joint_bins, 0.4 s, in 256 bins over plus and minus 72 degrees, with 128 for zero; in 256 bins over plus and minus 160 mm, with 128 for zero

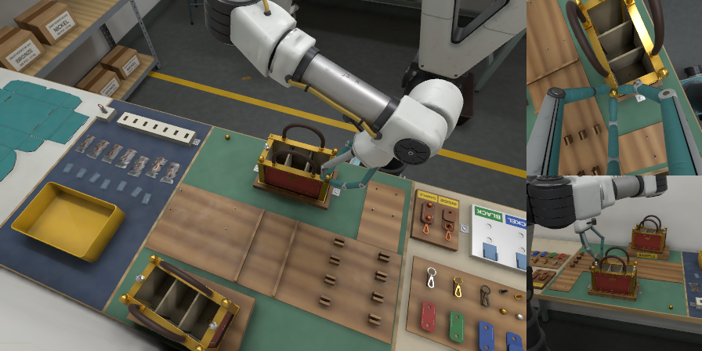R joints 95 29 -105 114 -98 100 131, 392 -136 136, 6 -40 -91, -69 65 -32, 14, tips 0 -14 198, 10 6 198, -13 5 199. Torso joints 392. Base. Camera 773 -84 740, -44 -28 -86, -49 87 -4

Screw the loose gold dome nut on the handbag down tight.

131 127 124 128 130 125 39 21 128 128 128 128 128 128 128 128 128 129 128 128 128
